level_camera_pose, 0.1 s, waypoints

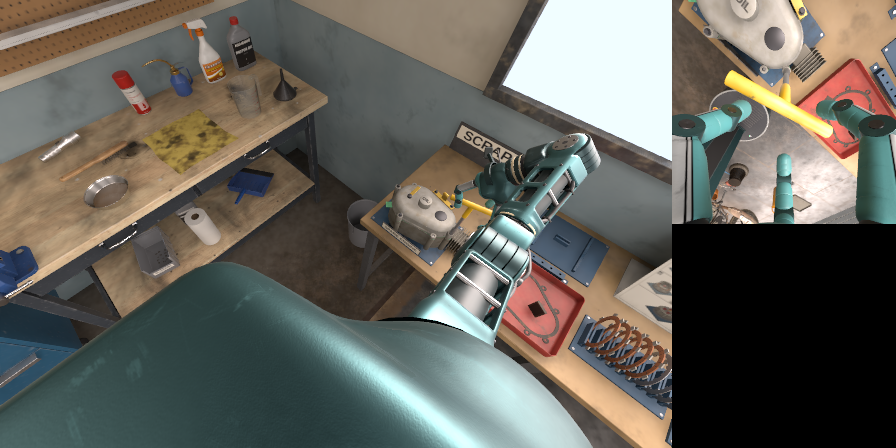R 368 595 399, 0 100 1, 88 0 -48, 78, tips 0 -47 153, 41 23 153, -41 24 153. Base. Camera 889, 0 86 52, 100 0 0
R592649350500600501588500452078t500500500i500500500m500500500 B500500500

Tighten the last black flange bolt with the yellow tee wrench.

R592651352500600500576500435078t500499500i499500500
